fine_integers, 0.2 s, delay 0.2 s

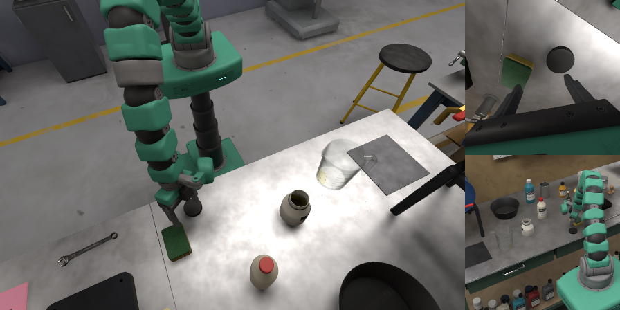R 612 -240 73, 30 1 -96, -61 77 -18, 83. Camera 915 -201 724, -54 21 -82, 41 91 -3
61173,-23962,7276,-9602,26869,-1359,8320

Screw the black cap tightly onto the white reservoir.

59665,-23264,7903,-16694,25483,-711,8319
